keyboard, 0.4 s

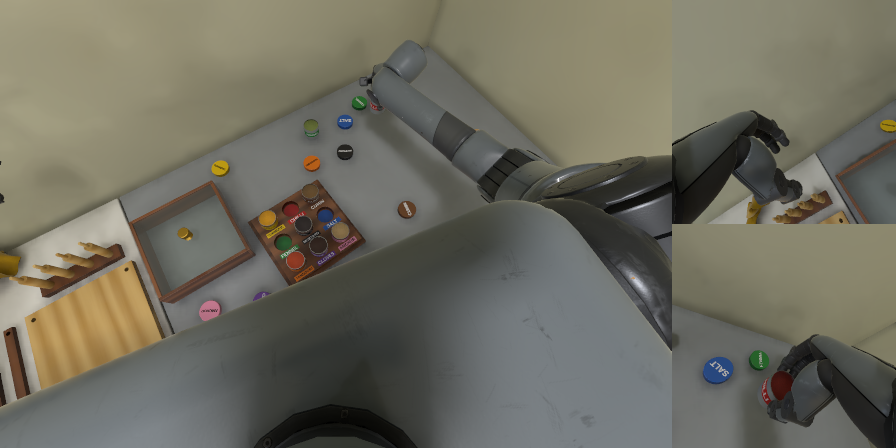R 125 641 643, 0 100 -1, -9 1 100, 39, tips 17 17 123, 26 73 125, 6 73 124, -13 40 60. L -533 380 221, 1 100 1, 56 1 -83, 53, tips 17 -12 124, 27 -81 125, 6 -81 125, -13 -41 66. Base. Head -23 69. Camera 749, 0 93 36, 100 0 0

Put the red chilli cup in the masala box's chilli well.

R> a54 r21 s68 x15 ring 0 1 -2 L> x1
